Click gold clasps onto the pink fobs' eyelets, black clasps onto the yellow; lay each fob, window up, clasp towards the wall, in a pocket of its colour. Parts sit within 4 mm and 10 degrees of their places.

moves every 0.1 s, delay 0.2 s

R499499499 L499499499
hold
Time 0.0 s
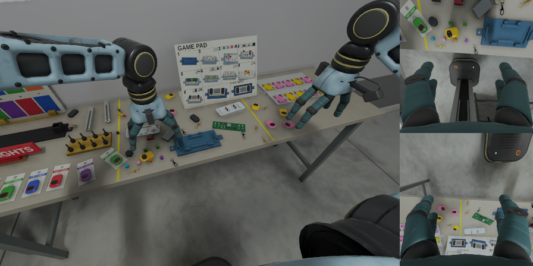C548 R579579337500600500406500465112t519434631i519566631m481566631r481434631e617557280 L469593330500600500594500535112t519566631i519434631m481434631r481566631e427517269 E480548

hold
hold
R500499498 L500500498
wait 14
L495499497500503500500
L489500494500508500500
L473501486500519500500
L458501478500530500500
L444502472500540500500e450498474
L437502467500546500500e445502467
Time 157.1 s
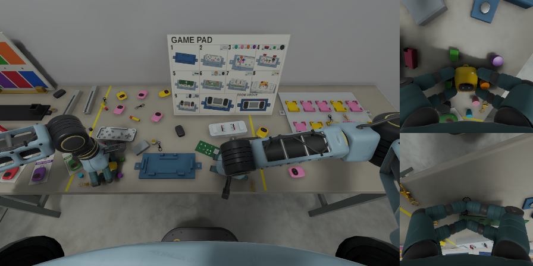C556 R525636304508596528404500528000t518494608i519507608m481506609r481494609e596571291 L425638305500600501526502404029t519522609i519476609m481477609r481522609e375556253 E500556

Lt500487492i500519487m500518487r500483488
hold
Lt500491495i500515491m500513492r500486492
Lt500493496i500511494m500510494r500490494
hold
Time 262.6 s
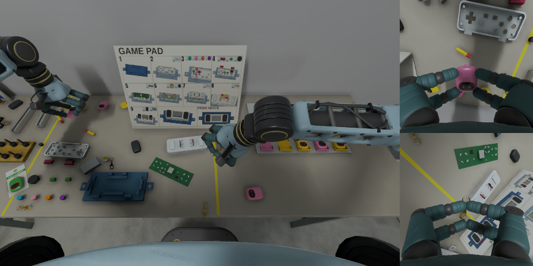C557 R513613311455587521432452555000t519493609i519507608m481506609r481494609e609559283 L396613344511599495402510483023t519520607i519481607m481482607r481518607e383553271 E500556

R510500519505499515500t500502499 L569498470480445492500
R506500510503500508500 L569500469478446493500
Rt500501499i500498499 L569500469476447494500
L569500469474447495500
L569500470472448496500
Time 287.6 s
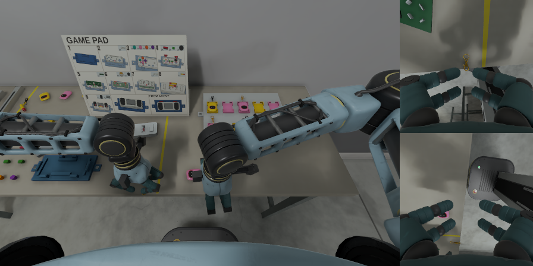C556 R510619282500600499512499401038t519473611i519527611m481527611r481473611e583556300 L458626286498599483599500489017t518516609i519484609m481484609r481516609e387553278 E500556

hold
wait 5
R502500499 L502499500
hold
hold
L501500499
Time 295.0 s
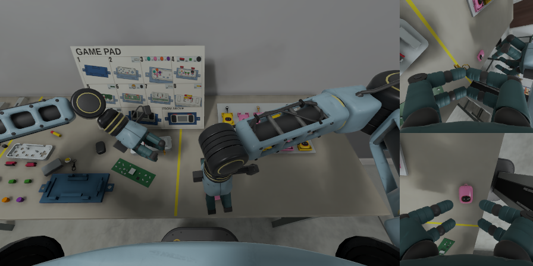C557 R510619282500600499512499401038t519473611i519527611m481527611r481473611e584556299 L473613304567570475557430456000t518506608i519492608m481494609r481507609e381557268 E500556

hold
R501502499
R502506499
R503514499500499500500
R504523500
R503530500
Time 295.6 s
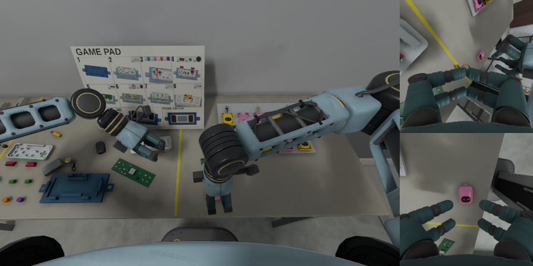C557 R510620282500600499512499401038t519473611i519527611m481527611r481473611e584557299 L473613304567570475557430456000t518506608i519492608m481494609r481507609e381557268 E500556

R502534500
R501533499
R501528499
R501519499
R501511499
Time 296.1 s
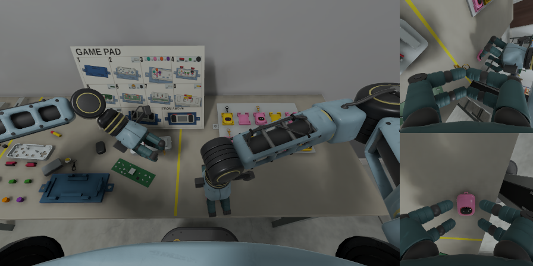C557 R511632283500600499513499401038t519473611i519527611m481527611r481473611e584562299 L473613304567570475557430456000t518506608i519492608m481494609r481507609e381557268 E500556

hold
hold
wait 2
Rr500499501
Rt500499501r500498501
hold
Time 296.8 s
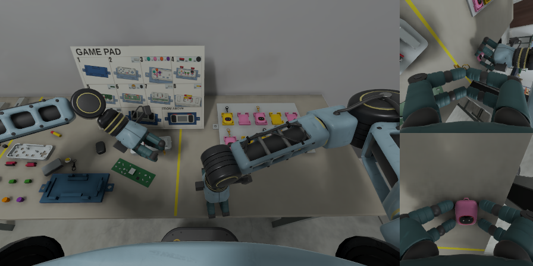C556 R511637283500600500513500401037t519473611i519527611m481527611r481473611e583564299 L473613304567570475557430456000t518506608i519492608m481494609r481507609e381557268 E500556

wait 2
R500502499t500503498i500497498m500497498r500502498
R500503499r500503498
R500504498t500503498
R501503498t500504499i500497499m500496499r500504499
Rt500505500i500495500m500495500r500505500
Rt500501500i500499500m500495500r500505500
Rt500502499i500496498m500496498r500503498
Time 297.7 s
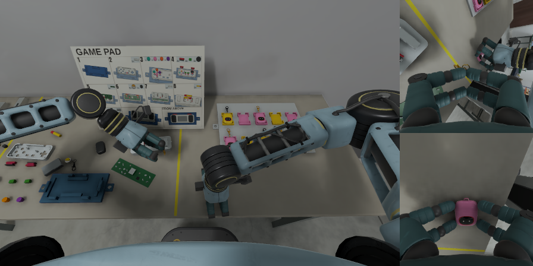C556 R511637283500600499513499401030t519477609i519524609m481524609r481477609e583565299 L473613304567570475557430456000t518506608i519492608m481494609r481507609e381557268 E500556

R501503499t500507496i500488493m500489493r500511494
Rt500512492i500482487m500483487r500517488
Ri500482487m500482487r500518488
Rt500509495i500485491m500486491r500514491
Rt500506497i500491496m500491496r500509496
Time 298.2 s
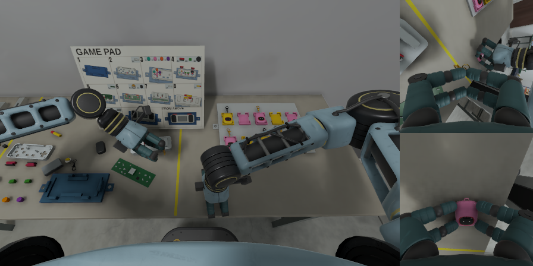C556 R511638283500600499513499401025t519479607i519521607m481520607r481480607e583565299 L473613304567570475557430456000t518506608i519492608m481494609r481507609e381557268 E500556

Rt500506496i500490495r500509495
Rt500507496i500489495m500490495r500510495
hold
Rt500508495i500488493m500489494r500511493
R501503499
R501501499i500487492m500488493r500512492
R501499499
R501493499t500509494i500486491m500487492r500514491
R501483499
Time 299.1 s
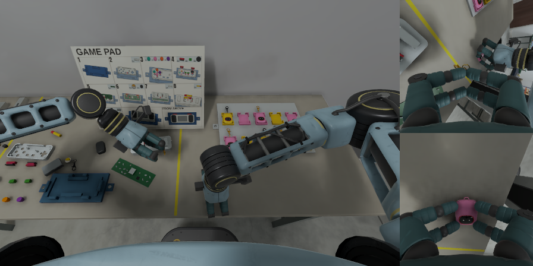C556 R511637283500600500513500401022t519481607i519519607m481518607r481481607e583565299 L473613304567570475557430456000t518506608i519492608m481494609r481507609e381557268 E500556

R501470500500502501500t500509493i500485490m500487491r500514490
R501457503501506502500
R503450508502516505500
R504448516503528510500
R505456522503539514500
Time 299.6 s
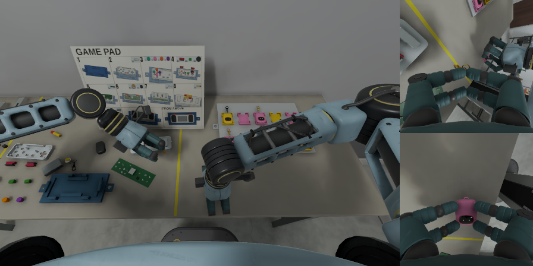C557 R511626283499600500509500400022t519481607i519519607m481518607r481481607e586559298 L473613304567570475557430456000t518506608i519492608m481494609r481507609e381557268 E500556

R505469526501546518500e538493478
R506482529499549520500e537499475
R505492531497550521500
R505497530495550522500
R506499529493549524500
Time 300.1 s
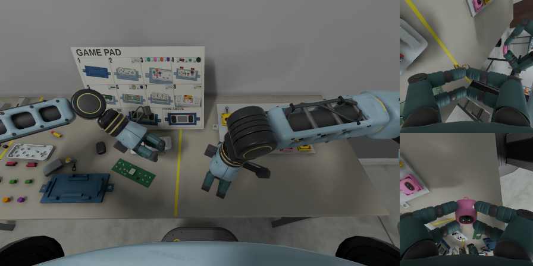C556 R512612294478597509451497413022t519481607i519519607m481518607r481481607e602556290 L473613304567570475557430456000t518506608i519492608m481494609r481507609e381557268 E500556

R506500528490547525500
R507501528488546526500
R506501529486545527500
R506501529483543528500 L501500499
R501501528482540528500 L508500498
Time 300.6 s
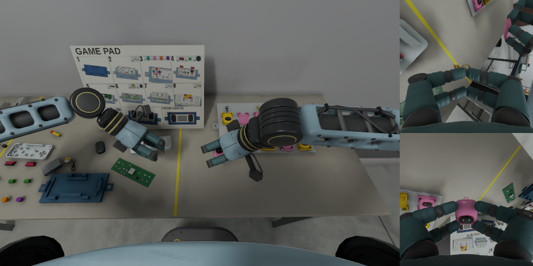C556 R513611306457588519414467461022t519481607i519519607m481518607r481481607e611560279 L473612304567570475557430456000t518506608i519492608m481494609r481507609e381557268 E500556

R495500526482535527500 L519501497501501500500
R485500520486527522500e496509501 L533502495502502499500
R474500514491518515500 L546503494503503498500
R470500507495509508500 L550503494503504498500
R472500503 L547502496503503498500
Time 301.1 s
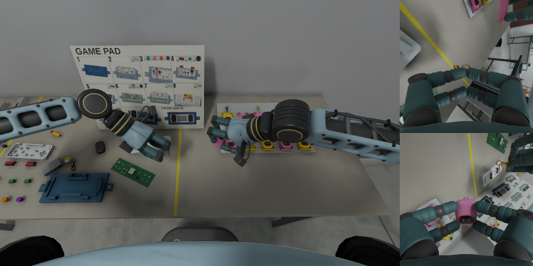C556 R512611318439574528429433521022t519481607i519519607m481518607r481481607e616565272 L479613303567570475556430455000t518506608i519492608m481494609r481507609e383557271 E500556

R479499500 L536499499
L523498503502501499500
L512497504
L505498503
R499500499
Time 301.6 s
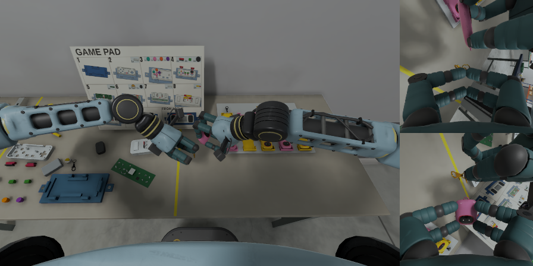C557 R502611320436571530436429530022t519481607i519519607m481518607r481481607e609569279 L496614302567570474553431451000t518506608i519492608m481494609r481507609e392560283 E500556

L501499500
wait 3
Rm500487492
hold
hold
L500499499498502501500
L500499499496504502500
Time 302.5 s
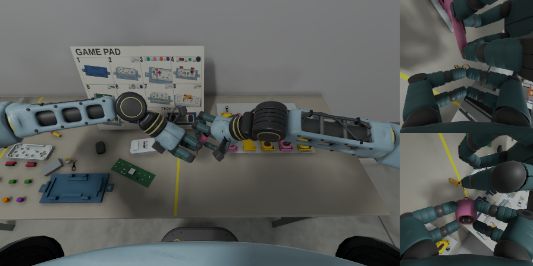C557 R502611320436571530436429530022t519481607i519519607m481518607r481481607e609569279 L497613303567570474552431450000t518506608i519492608m481494609r481507609e393560284 E500556

L500498500493508504500
L500497502491510504500
L501496503493508503500
L502497504496505502500e513497511
L502498504
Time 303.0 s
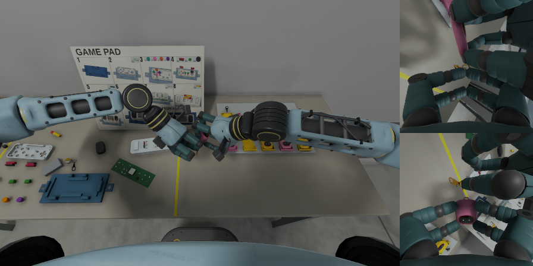C557 R502611320436571530436429530022t519481607i519519607m481518607r481481607e609569279 L497613304561570463551429451000t518506608i519492608m481494609r481507609e397560287 E500556

L502499504
hold
L501499500
hold
hold
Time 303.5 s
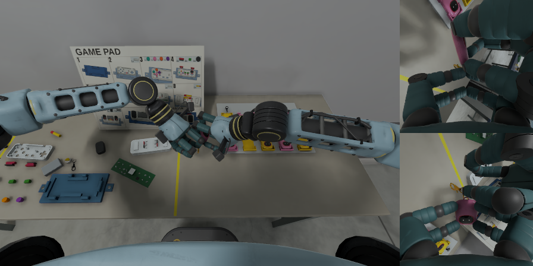C557 R502611320436571530436429530022t519481607i519519607m481518607r481481607e609569279 L498612305559569459550429451000t518506608i519492608m481494609r481507609e400560290 E500556

L500499499
hold
L501499500
L501499501
hold
hold
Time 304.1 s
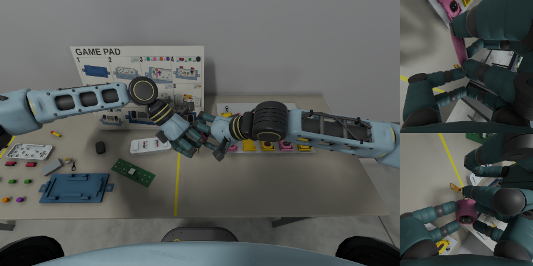C557 R502611320436571530436429530022t519481607i519519607m481518607r481481607e609569279 L498612305559569459550429451000t518506608i519492608m481494609r481507609e400559290 E500556

hold
hold
L499499498
L498499497
L498500494502498499500
L498501493504496498500
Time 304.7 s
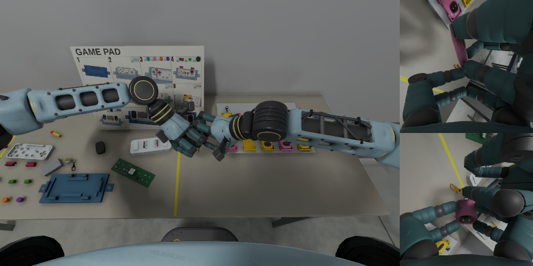C557 R502611320436571530436429530022t519481607i519519607m481518607r481481607e609569279 L498612305559569459550429452000t518506608i519492609m481494609r481507609e400559290 E500556

L499502493507492497500
L500502495509490496500
L501501496507492496500
hold
L501500499
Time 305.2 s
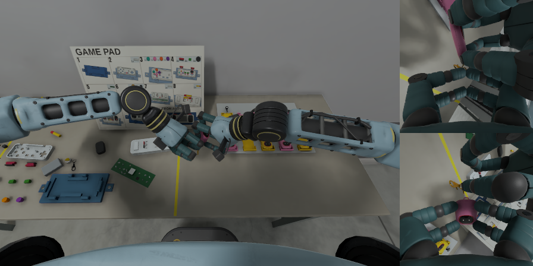C557 R502611320436571530436429530022t519481607i519519607m481518607r481481607e609569279 L498613304566570472552431450000t518506608i519492609m481494609r481507609e395559286 E500556

hold
hold
Rt500510492i500485489m500488493r500514491
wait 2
L499500498
L499500497
L498500496
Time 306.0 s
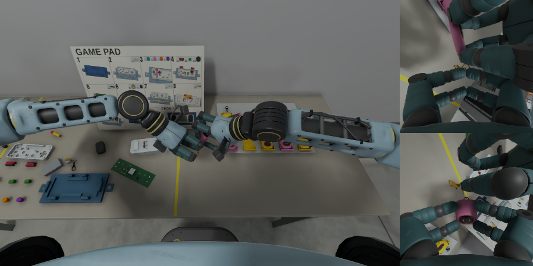C557 R502611320436571530436429530022t519481607i519519607m481518607r481482607e609569279 L498613304567570474552431450000t518506608i519492609m481494609r481507609e394559285 E500556

L498500496
hold
hold
hold
hold
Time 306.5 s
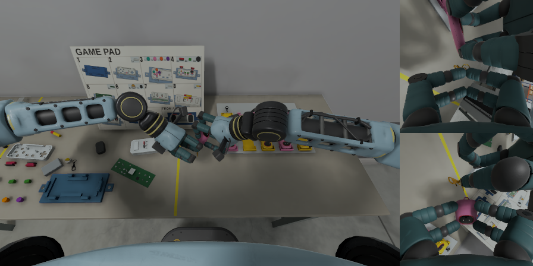C557 R502611320436571530436429530022t519481607i519519607m481518607r481482607e609569279 L498613303567570474552431450000t518506608i519492609m481494609r481507609e394559284 E500556

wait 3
L499499500499501501500
L498498500497504502500
L498496502494507503500
L498496503492509504500
L500496505493508503500
L502497506495505502500
L503498507
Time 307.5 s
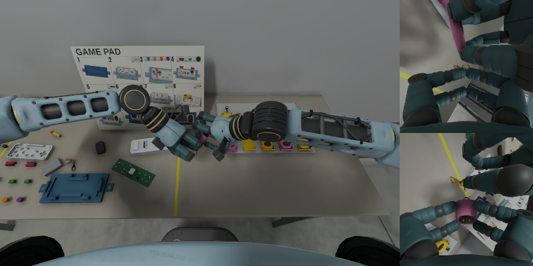C557 R502611320436571530436429530022t519481607i519519607m481518607r481482607e609569279 L497612304562570464551429451000t518506608i519492609m481494609r481507609e397559288 E500556

L503499505
L502499503
hold
L501499501
hold
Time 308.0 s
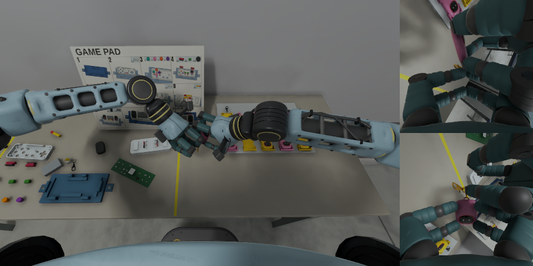C557 R502611320436571530436429530022t519481607i519519607m481518607r481482607e609569279 L498611306560569459550428452000t518506608i519492608m481494609r481507609e400560290 E500556

hold
Lt500497499i500505497m500505497r500495497
L501499500499499501500t500495497i500507495m500507495r500493495
L501498501496499502500
L502497502494499503500m500507495r500493495
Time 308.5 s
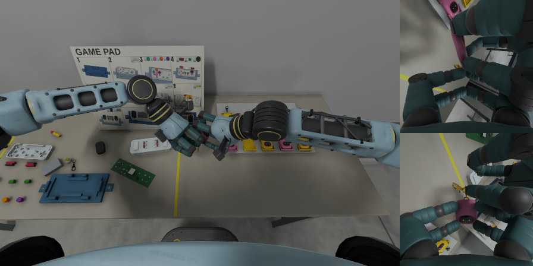C557 R502611320436571530436429530022t519481607i519519607m481518607r481482607e609569279 L498611306560569459550428452000t518506608i519492608m481494609r481506608e400560290 E500556

L503497504494499503500
L504498505
L503498505498499502500
hold
L502499504
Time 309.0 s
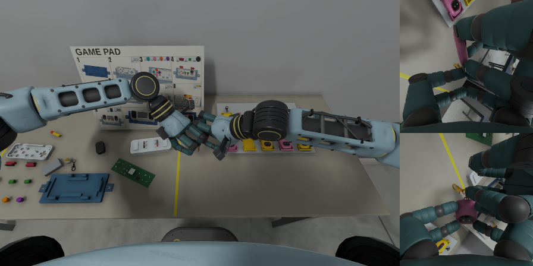C557 R502611320436571530436429530022t519481607i519519607m481518607r481482607e609569279 L498611306558568455553427458000t518506608i519493608m481495608r481506608e402560291 E500556

L502499504500500500500
hold
hold
Rt500509494m500486489r500514490
hold
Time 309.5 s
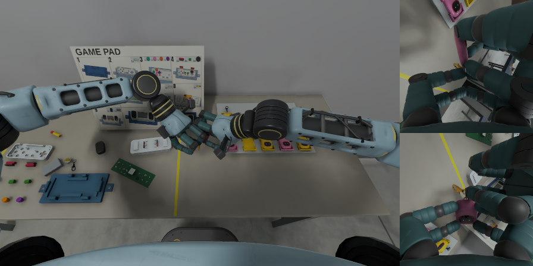C557 R502611321436571530436429530022t518481607i519519607m481518607r481482607e609569279 L499611307558568455554427458000t518506608i519493608m481495608r481506608e403560292 E500556

hold
L501499502
L501499501
L500499499
L499499497
L498499496
L498499495i500507495
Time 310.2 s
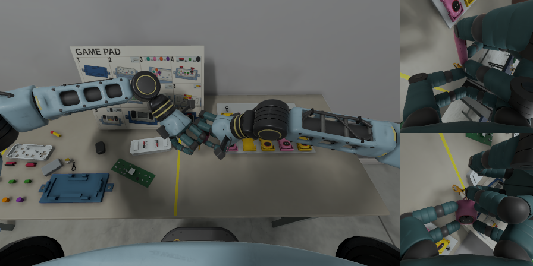C557 R502611321436571529436429530022t518481607i519519607m481518607r481482607e609569279 L498611306558568455554427458000t518506608i519493608m481495608r481506608e402560291 E500556

Lt500499498i500504497m500503497r500497497
Lt500506500i500496499m500495499r500505499
R500500499 Lt500510501i500491501m500489501r500510501
Lt500511501i500490501r500510501
Lt500508501i500493501
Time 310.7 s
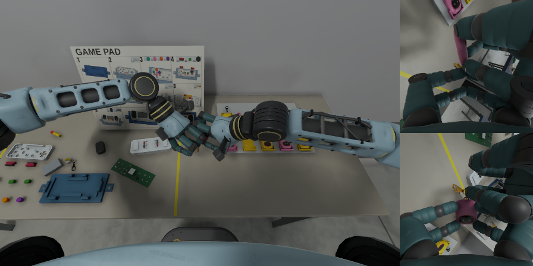C557 R502611320436571529436429530022t518481607i519519607m481518607r481482607e609569279 L498610305558568455554427458001t518508608i519491608m481493608r481508608e401560291 E500556

Lt500505500
Lt500503500i500499500
L499500498
R500500500 L498500496
R501500501 L497499493t501500500
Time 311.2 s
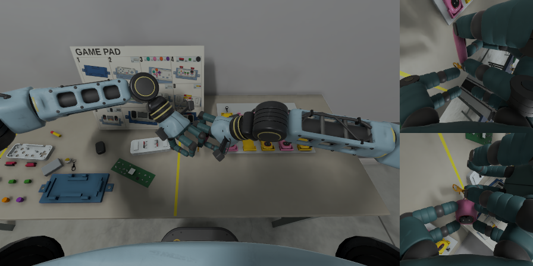C557 R502611320436571530436429530022t518481607i519519607m481518607r481482607e609569279 L498610305558568455554427458020t518519609i519483609m481484610r481517609e401560291 E500556

R502500503 L495499489t500499500
R506499505 L491499487t500497500e490496493
R515499505500501500500 L482500489e484495488
R525499505499502500500 L472500493500500501500
R536499506493507500500 L458499497499499504500
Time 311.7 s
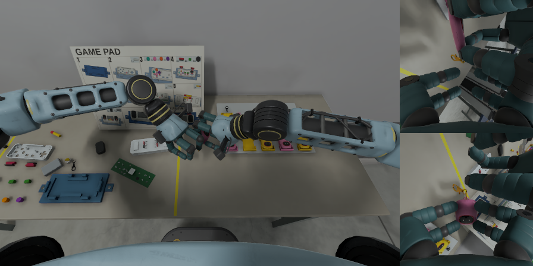C557 R502611321436571530436429530022t518481607i519519607m481518607r481482607e610569279 L496610302558568455554427458019t519518609i519483609m481484610r481517609e399559289 E500556

R544499510485514500500 L446499499498497508500
R549499516476525500500 L435499500497495514500
R551499521470533500500 L427499501497494518500
R552499524466540500500 L423499502497493521500e476485468
R553499526465543499500 L421499502497492523500e478485468
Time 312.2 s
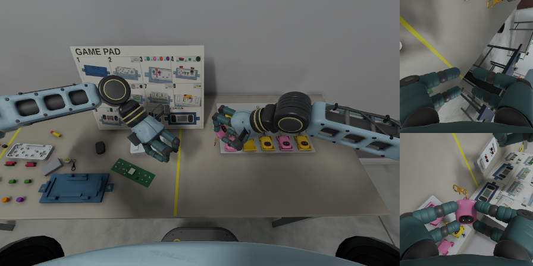C557 R518611325440575528442435549022t518481607i519519607m481518607r481482607e617565271 L478610301554572456561431461017t519517609i519483609m481484610r481517609e388556279 E500556

R554498526467546498500 L420499502498491524500
R554498526469547497500 L419499502498491524500
R554498526471549496500e497490508 L419499502499490524500
R553499527472550495500 L419499502500490523500
R553499527475551494500 L419499502500490523500
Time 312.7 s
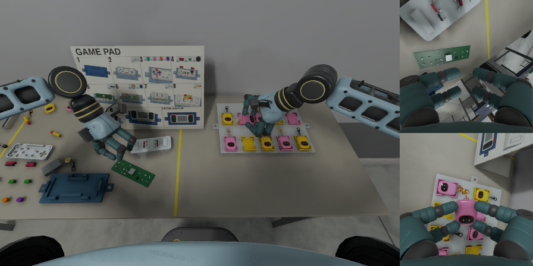C557 R543611337458589520497477597022t518481607i519519607m481518607r481482607e618560270 L440610303533586460586455474017t519517609i519483609m481484610r481517609e378551262 E500556

R553499527477552493500 L419501502501490523500
R554499526479553492500 L421509502501490523500
R554499526481554490500 L425519501502490522500
R554500526484554489500 L438529501502492518500
R553500527486554488500e482492523 L455534500502494514500
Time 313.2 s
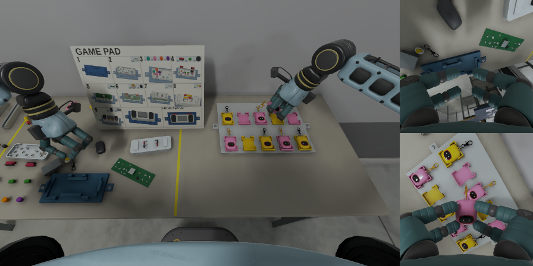C557 R564611347475596511559506580022t518481607i519519607m481518607r481482607e616558274 L409611304512592464597482487017t519517609i519483609m481484610r481517609e375551253 E500556

R549503524489550488500 L474529500
R542505521492543489500 L487520500
R529509514496530491500 L496510499
R517511507498517494500 L499504499
R508509503500508496500
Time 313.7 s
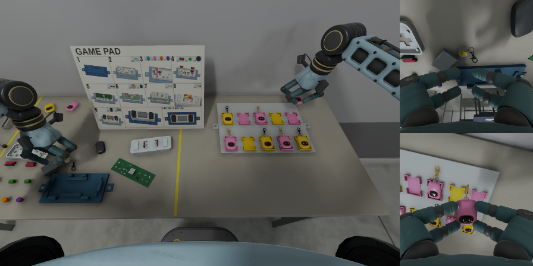C557 R588612358496600500599504512022t518481607i519519607m481518607r481482607e608556284 L391624304499594466600499495017t519517609i519483609m481484610r481517609e374553250 E500556

hold
hold
hold
hold
hold
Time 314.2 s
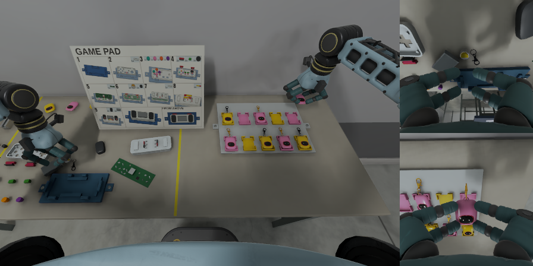C557 R591615360500600500600500501022t518481607i519519607m481518607r481482607e607556285 L391624304498594466600500495017t519517609i519483609m481484610r481517609e374553250 E500556

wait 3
R501502499
R501506498
R503516498
R504523498
R504527497
R502526496
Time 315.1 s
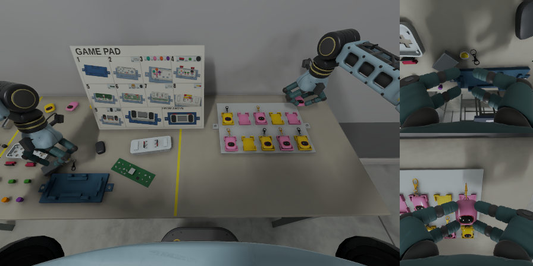C557 R591618360500600500600500501022t518481607i519519607m481518607r481482607e607557285 L391624304498594466600500495017t519517609i519483609m481484610r481517609e374553250 E500556

R501521493
R501516490
R501512487
R500511486
R500511488
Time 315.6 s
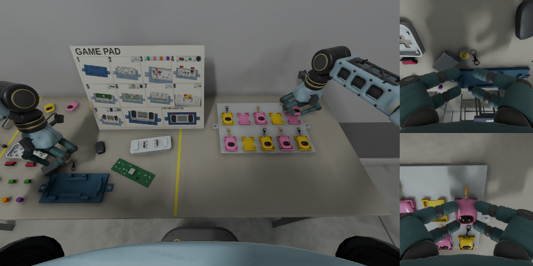C557 R592628357500600500600500501022t518481607i519519607m481518607r481482607e607561283 L391624304498594466600500495017t519517609i519483609m481484610r481517609e374553250 E500556

R500512492
R501509496
R500507497
R500504498
R500503499
